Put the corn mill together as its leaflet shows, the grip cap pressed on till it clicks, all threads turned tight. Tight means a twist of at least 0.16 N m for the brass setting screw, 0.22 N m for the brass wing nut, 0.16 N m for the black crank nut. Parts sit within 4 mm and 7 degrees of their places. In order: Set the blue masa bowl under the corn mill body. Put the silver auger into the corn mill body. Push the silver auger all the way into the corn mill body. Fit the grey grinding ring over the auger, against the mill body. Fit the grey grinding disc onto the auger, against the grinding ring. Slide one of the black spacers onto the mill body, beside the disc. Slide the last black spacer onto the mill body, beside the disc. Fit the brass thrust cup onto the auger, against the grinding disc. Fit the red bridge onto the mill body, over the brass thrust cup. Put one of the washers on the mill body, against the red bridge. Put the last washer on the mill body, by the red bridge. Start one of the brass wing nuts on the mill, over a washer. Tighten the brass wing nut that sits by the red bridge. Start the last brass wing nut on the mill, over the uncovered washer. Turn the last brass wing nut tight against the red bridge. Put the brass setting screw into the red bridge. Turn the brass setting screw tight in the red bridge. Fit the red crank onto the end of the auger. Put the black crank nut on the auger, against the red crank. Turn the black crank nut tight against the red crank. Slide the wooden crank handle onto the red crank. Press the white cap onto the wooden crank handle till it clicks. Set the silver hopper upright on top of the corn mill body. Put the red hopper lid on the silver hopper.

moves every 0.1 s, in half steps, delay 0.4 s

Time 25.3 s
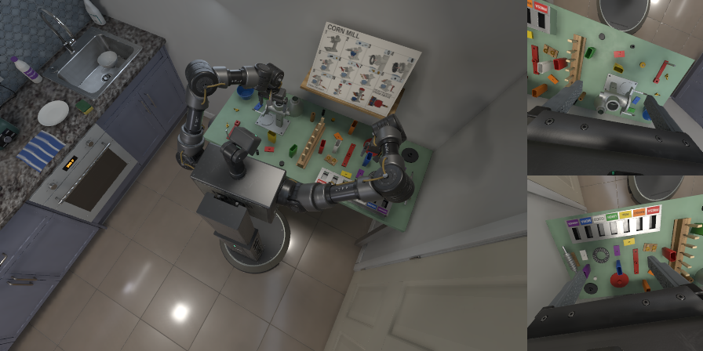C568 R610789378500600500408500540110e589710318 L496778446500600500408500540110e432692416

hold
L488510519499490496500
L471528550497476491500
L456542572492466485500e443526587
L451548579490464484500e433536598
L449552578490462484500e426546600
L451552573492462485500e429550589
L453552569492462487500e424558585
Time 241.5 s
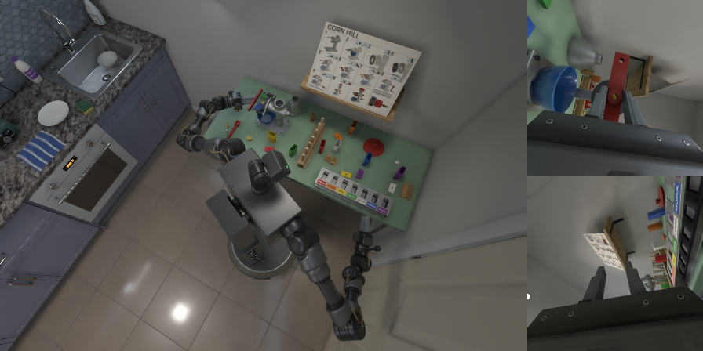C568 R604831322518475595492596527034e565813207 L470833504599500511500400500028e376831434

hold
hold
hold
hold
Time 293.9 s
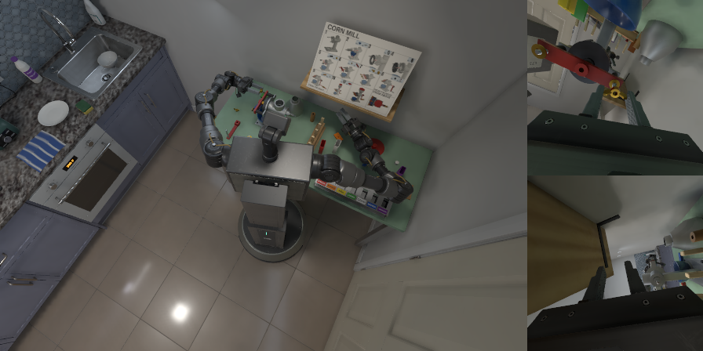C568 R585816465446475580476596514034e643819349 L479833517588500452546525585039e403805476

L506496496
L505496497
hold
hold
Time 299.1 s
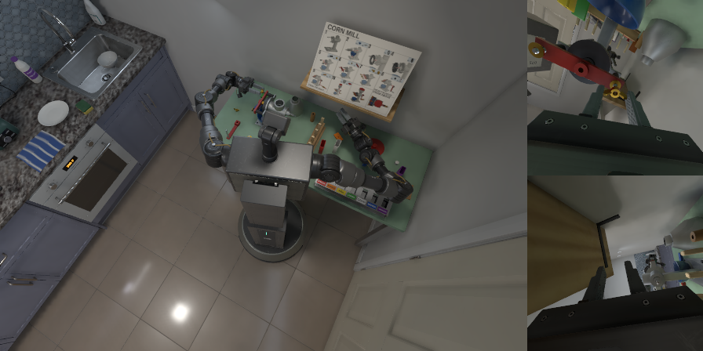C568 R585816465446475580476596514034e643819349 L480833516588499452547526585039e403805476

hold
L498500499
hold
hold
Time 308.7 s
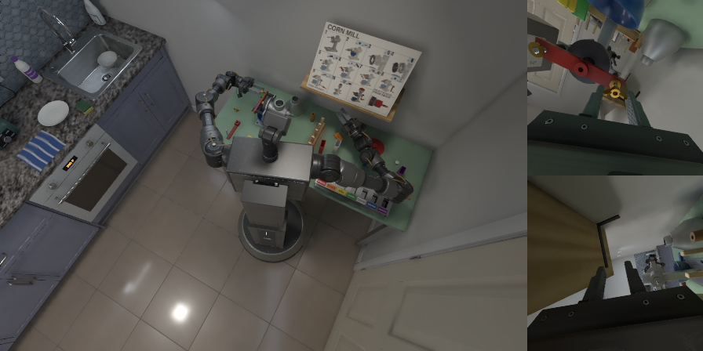C568 R585816465446475580476596514034e643819349 L480833516588499452547526584039e403805476

L503500497
L504500495
L503500497
hold
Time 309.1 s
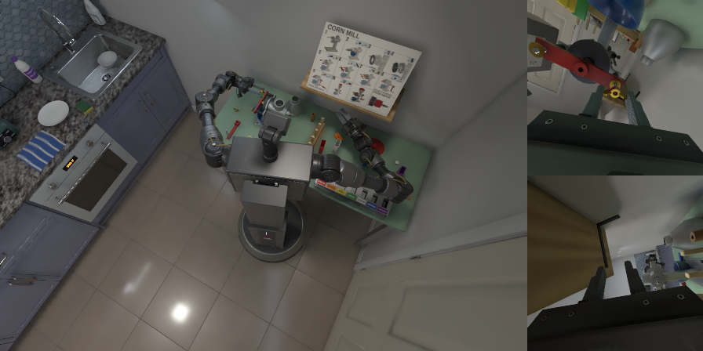C568 R585816465446475580476596514034e643819349 L480833516588499452547526584039e403805476

L503498499501500498500
hold
hold
hold
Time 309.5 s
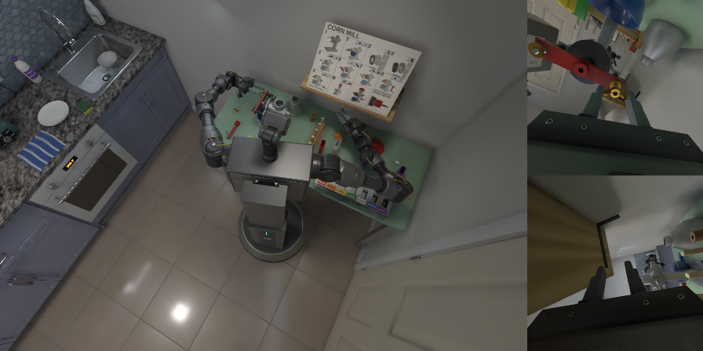C568 R585816465446475580476596514034e643819350 L480833516588499452547526584039e403805476

hold
hold
hold
hold
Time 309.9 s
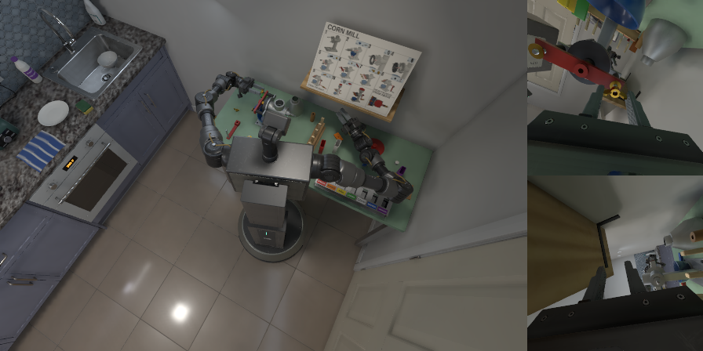C568 R585816465446475580476596514034e643819350 L480833516588499452547526584039e403805476

hold
hold
hold
hold
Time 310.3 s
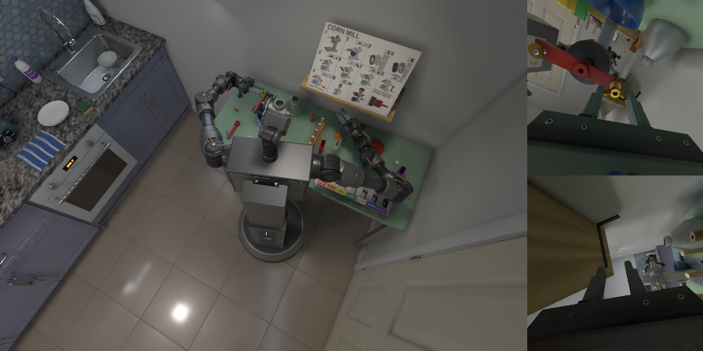C568 R585816465446475580476596514034e643819349 L480833516588499452547526584039e403805476

hold
L499498502
L499498504
L499498504
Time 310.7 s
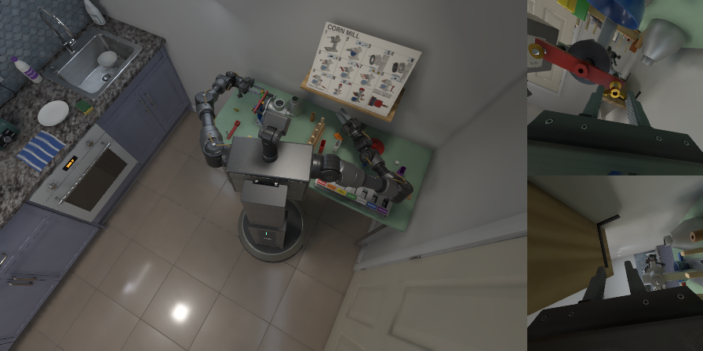C568 R585816465446475580476596514034e643819349 L480833516587499452547526584039e403805476

hold
hold
hold
hold
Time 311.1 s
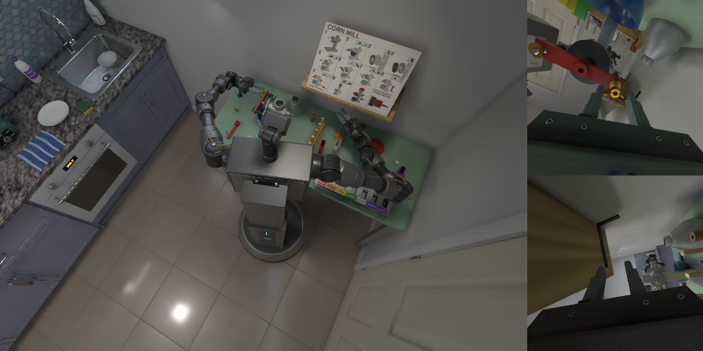C568 R585816465446475580476596514034e643819349 L480832516588499452547525585039e404805476

hold
hold
hold
L503502499499500502500
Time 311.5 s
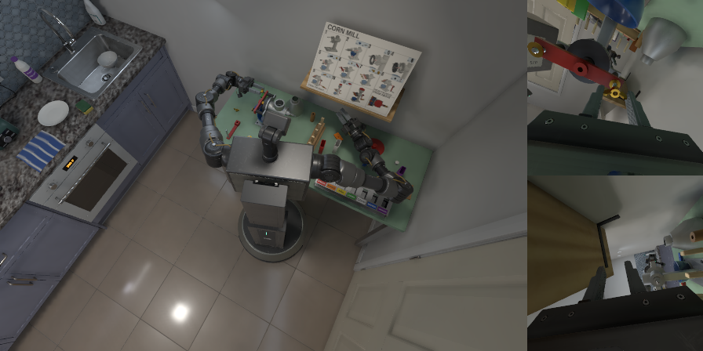C568 R585816465446475580476596514034e643819349 L480832516588499452547525585039e404805476

hold
L504502499
hold
L503500499
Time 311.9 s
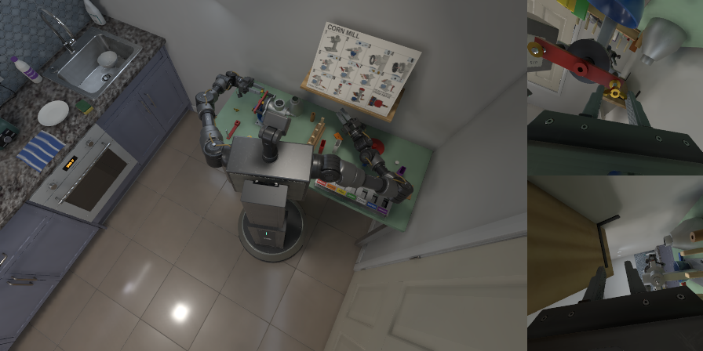C568 R585816465446475580476596514034e643819349 L480832516588499452547525585039e404805476

hold
hold
hold
hold
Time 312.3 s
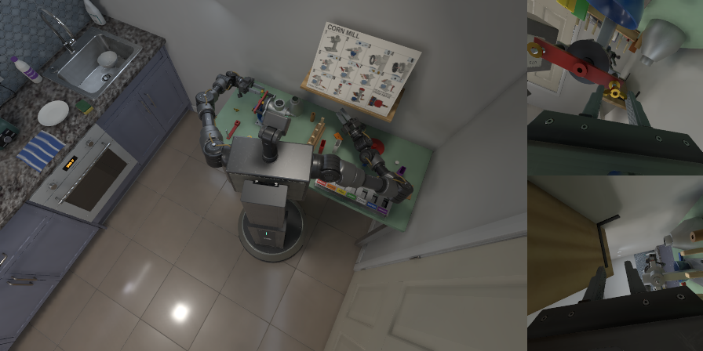C568 R585816465446475580476596514034e643819350 L480833516588499452547526584039e404805476

hold
hold
L498498499
L496498501
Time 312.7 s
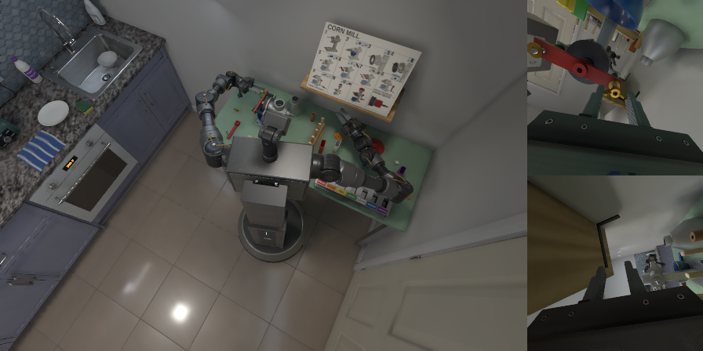C568 R585816465446475580476596514034e643819350 L480833516588499452547526584039e404805476

hold
hold
hold
hold
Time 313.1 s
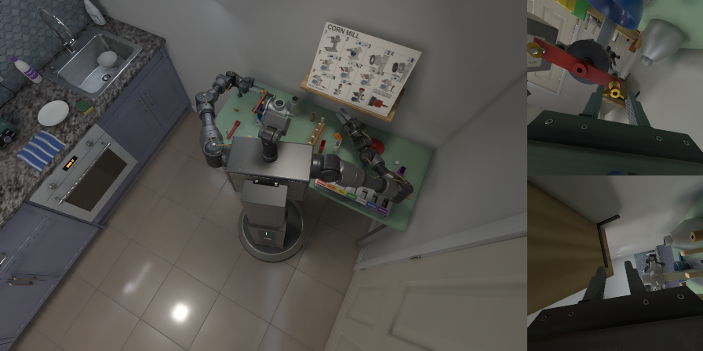C568 R585816465446475580476596514034e643819349 L480833516588499452547526584039e404805476

hold
hold
hold
hold
